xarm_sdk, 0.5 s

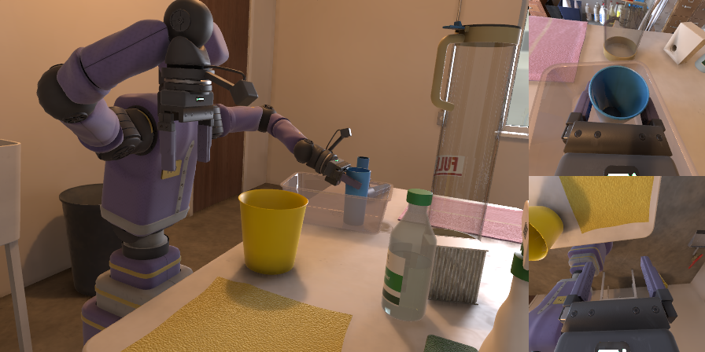R 379 -315 1007, 0 0 -100, 0 -100 0, 68. L 487 275 869, 94 -8 -32, -8 -100 0, 59. Camera 736 -777 1126, -44 87 -24, 89 46 5
right.set_servo_cartesian([379.5, -315.2, 1007.3, 180.0, 0.1, 0.0])
right.set_gripper_position(850)
left.set_servo_cartesian([487.1, 274.5, 868.7, -179.7, -71.1, -5.1])
left.set_gripper_position(737)

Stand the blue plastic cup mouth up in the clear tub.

right.set_servo_cartesian([379.7, -315.0, 1007.3, 180.0, 0.1, 0.0])
left.set_servo_cartesian([486.4, 274.6, 868.6, -179.7, -71.1, -5.0])
left.set_gripper_position(850)
